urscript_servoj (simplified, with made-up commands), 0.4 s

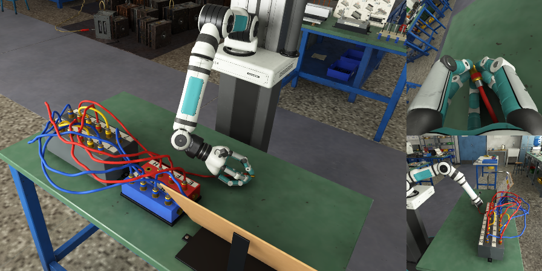R joints -12 66 82 71 76 32, 557 340 37, -33 87 -37, 14 -34 -93, 17, tips 0 -17 146, 14 -4 146, 10 14 145, -9 12 146, -13 -4 146. Torso joints 701. Base. Camera 1390 678 798, -70 -44 -57, -57 82 6
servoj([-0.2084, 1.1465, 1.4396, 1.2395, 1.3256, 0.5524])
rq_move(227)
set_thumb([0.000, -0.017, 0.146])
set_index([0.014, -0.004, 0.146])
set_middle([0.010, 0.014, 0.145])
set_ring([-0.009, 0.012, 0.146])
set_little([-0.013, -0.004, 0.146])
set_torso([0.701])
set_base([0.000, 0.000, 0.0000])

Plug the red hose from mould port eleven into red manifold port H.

servoj([-0.2390, 1.0745, 1.4930, 1.1631, 1.1816, 0.6064])
rq_move(250)
set_thumb([0.000, -0.011, 0.143])
set_index([0.003, -0.005, 0.140])
set_middle([0.009, 0.011, 0.144])
set_ring([-0.007, 0.009, 0.143])
set_little([-0.002, -0.004, 0.141])
set_base([0.000, 0.000, 0.0001])
